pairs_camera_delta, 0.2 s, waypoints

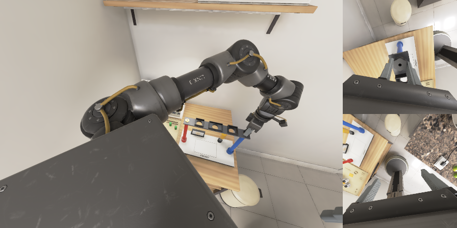R 340 237 188, 0 66 75, 53 64 -56, 110. L 424 97 634, 0 66 75, -69 55 -48, 33. Base. Head 58 49. Camera 833, 0 -66 -75

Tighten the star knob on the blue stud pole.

R: position x=+0 y=+0 z=+0 | L: position x=+0 y=+1 z=+0 rotation rx=+0.0 ry=+1.0 rz=+1.1 grip=+13 | base forward=+0 left=+0 turn_left=+0.0 | head pan=-0.1 tilt=+0.0
